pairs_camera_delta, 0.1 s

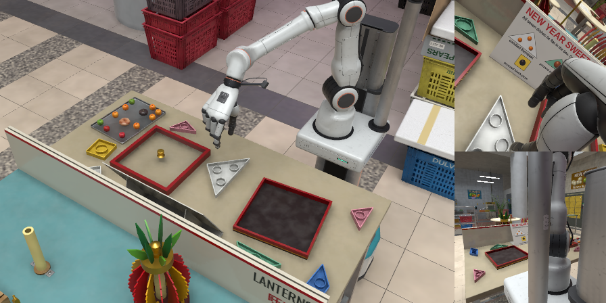R -11 -52 1816, -2 75 66, -53 55 -65, 44, tips 22 21 177, 22 112 178, 9 62 106, -14 57 94, -30 55 85. Base. Camera 1348, 2 -75 -66

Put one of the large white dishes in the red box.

position x=+0 y=+14 z=+12 rotation rx=-0.1 ry=+0.2 rz=+0.0 grip=-1 thumb thumb_x=+0 thumb_y=+0 thumb_z=+0 index index_x=+0 index_y=+0 index_z=+0 middle middle_x=+0 middle_y=+0 middle_z=+0 ring ring_x=+0 ring_y=+1 ring_z=+0 little little_x=+0 little_y=+0 little_z=+0
